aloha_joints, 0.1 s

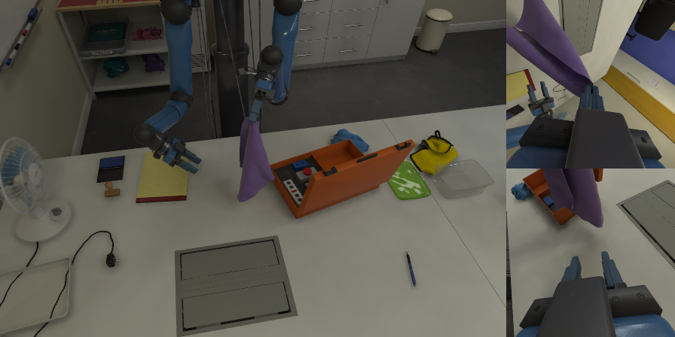R joints 25 8 101 53 -108 -79, 493 -220 187, 23 73 -64, 95 -30 0, 41. L joints -22 21 134 8 -101 108, 540 -4 429, 69 -42 -59, 66 3 75, 2. Torso joints 701. Base. Camera 1445 -150 1182, -67 11 -74, 17 99 0
[-0.387, 0.363, 2.341, 0.136, -1.769, 1.880, 0.03, 0.434, 0.137, 1.771, 0.927, -1.877, -1.382, 0.44, 0.701, 0.000, 0.000, 0.000]

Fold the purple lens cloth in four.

[-0.387, 0.363, 2.341, 0.136, -1.769, 1.881, 0.01, 0.434, 0.137, 1.770, 0.927, -1.877, -1.382, 0.44, 0.701, 0.000, 0.000, 0.000]
